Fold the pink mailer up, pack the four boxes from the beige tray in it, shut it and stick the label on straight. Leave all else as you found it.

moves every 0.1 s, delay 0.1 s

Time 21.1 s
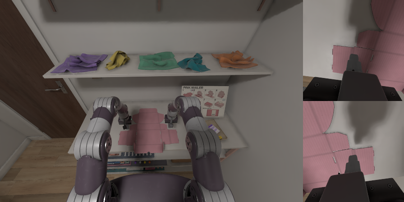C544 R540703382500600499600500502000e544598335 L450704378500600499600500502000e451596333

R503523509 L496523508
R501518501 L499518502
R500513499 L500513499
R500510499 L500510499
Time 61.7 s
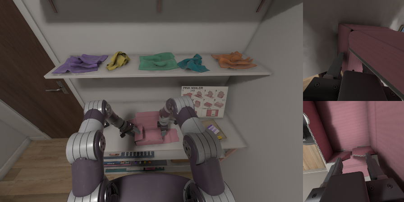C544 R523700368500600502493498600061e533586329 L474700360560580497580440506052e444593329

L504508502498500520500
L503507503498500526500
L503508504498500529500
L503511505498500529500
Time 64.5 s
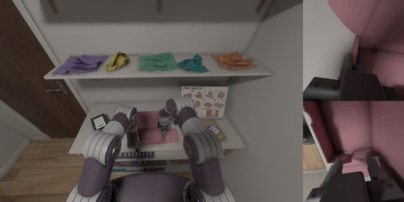C544 R523701367500600501492499600062e533586327 L470710367496573568600500506013e473598326

hold
hold
hold
hold
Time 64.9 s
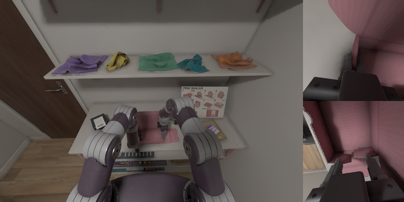C544 R523701367500600501492499600062e533586327 L470710367496573568600500506013e473598326

hold
hold
hold
hold
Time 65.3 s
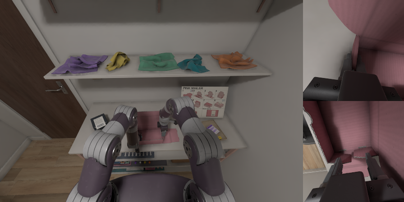C544 R523701367500600501492499600062e533586327 L470710367495573568600500506013e473598326

hold
hold
L501500499500501500507
L501502498
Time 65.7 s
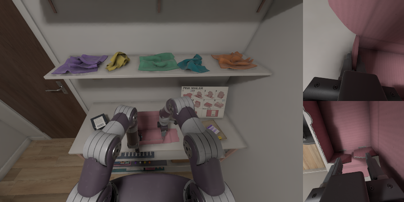C544 R523701367500600501492499600062e533586327 L470710367496573568600500506013e473598326

L500503498500501501507
L500504498
L500506498
L500507498
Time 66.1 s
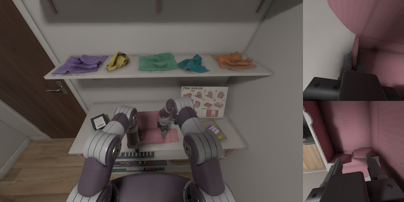C544 R523701367500600502492498600062e533586328 L470710367496572569600500505014e473599327

L500508498499501500507
L500509498
L500509498
hold
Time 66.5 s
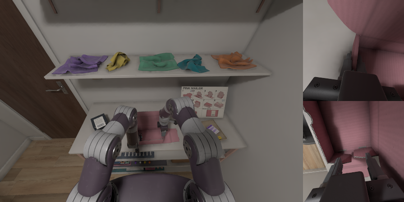C544 R523701368500600502492498600062e533587328 L470711367496574568600500505014e472599327

hold
hold
L499509499
L499510499
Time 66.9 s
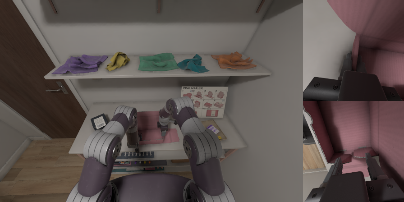C544 R523701368500600502492498600062e532587328 L470711367496574567600500506014e472599327

hold
L499509499
hold
hold
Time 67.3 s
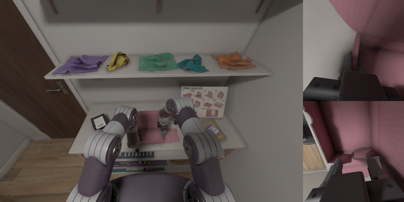C544 R523701368500600502492498600062e532586328 L470712368496574567600500506014e472600328

L499510499
L499511499
hold
hold
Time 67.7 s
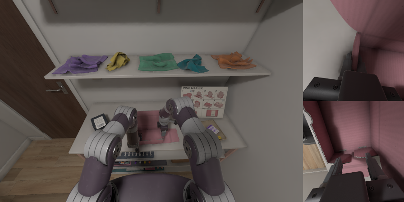C544 R523701368500600502492498600062e532587328 L470712368496574567600500506014e472600328

R500496500 L499508499502501501490
R500492500 L499506499
R500487500
R499484500
R499488500
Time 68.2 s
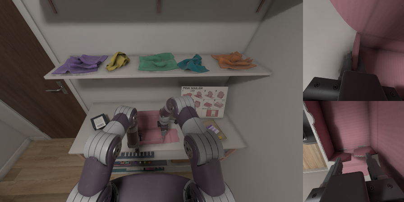C544 R523697367500600502492498600062e533582326 L470712367496574567600501506013e472600327

hold
hold
hold
hold
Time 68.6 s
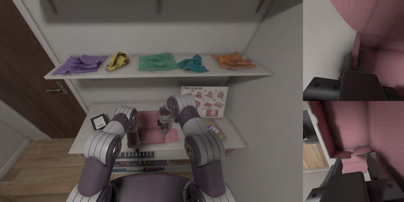C544 R523695367500600501492499600062e533582326 L470712367496574567600501506013e472600327

hold
R499499499
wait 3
R509494498500510500460
R519490497500521500460
R527495496500529500460
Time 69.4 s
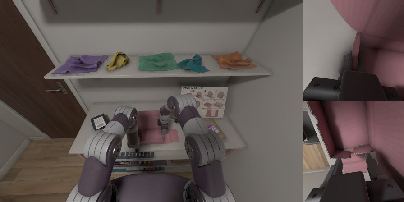C544 R526693367500600502503498600032e536579325 L470712367496574567600501505013e473600327

R531501495500533500478
R532504496500535500500
R532505497499535500500
R531508497498535500500
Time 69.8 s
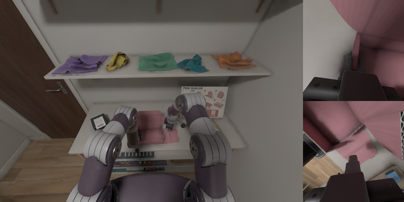C544 R537693366500600502546498589000e542579325 L470712367496574567600501505013e472600327

R530510499498535499500
R529512502498535498500
R528514503498535498500
R527517503498534498500
